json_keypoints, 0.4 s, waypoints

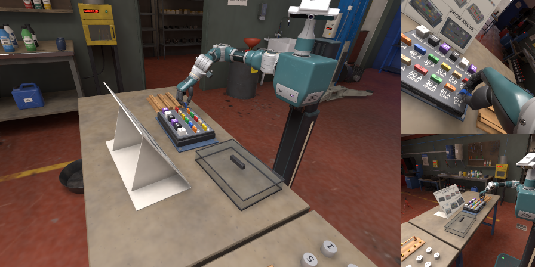R 517 -255 79, 0 0 -100, 100 -1 0, 4, tips 15 36 124, 23 56 125, 7 55 125, -10 42 56, -22 42 51. Base. Camera 939 694 545, -41 -74 -53, -89 46 5
{"arm": {"points": [517.4, -255.2, 199.0, 505.2, -254.7, 79.1, 529.3, -254.9, 79.0], "thumb": [15.2, 36.2, 124.0], "index": [23.3, 55.9, 125.0], "middle": [6.9, 54.9, 125.4], "ring": [-10.4, 41.9, 56.1], "little": [-21.9, 41.8, 50.8]}, "base": [0.0, 0.0, 0.000]}

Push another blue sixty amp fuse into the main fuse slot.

{"arm": {"points": [515.3, -252.2, 196.7, 507.1, -254.6, 76.5, 527.1, -253.7, 76.8], "thumb": [17.0, 49.5, 119.6], "index": [22.4, 49.5, 122.9], "middle": [6.0, 47.1, 121.6], "ring": [-10.7, 42.1, 56.0], "little": [-21.5, 41.8, 50.6]}, "base": [0.1, 0.0, 0.000]}
